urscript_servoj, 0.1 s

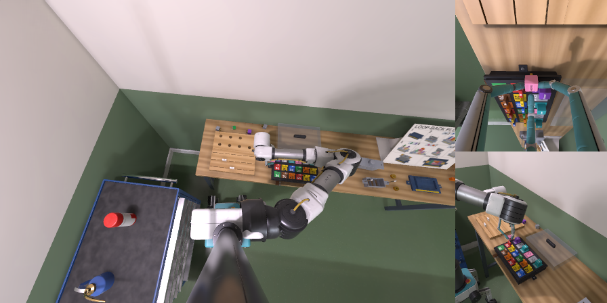R joints 71 57 -101 134 63 -105 119, 372 -314 64, -7 -44 -89, 80 -56 22, 26, tips 0 -21 199, 19 11 200, -14 8 198. Torso joints 462. Base. Camera 35 -10 1106, 36 0 -93, -1 -100 0
servoj([1.2350, 0.9942, -1.7657, 2.3440, 1.0911, -1.8375, 2.0738])
rq_move(216)
set_thumb([0.000, -0.021, 0.199])
set_index([0.019, 0.011, 0.200])
set_middle([-0.014, 0.008, 0.198])
set_torso([0.462])
set_base([0.000, 0.000, 0.0000])

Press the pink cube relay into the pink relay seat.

servoj([1.2770, 0.9568, -1.7986, 2.3458, 1.1208, -1.8936, 2.1158])
rq_move(238)
set_thumb([0.000, -0.017, 0.198])
set_index([0.014, 0.007, 0.198])
set_base([0.000, 0.000, -0.0004])
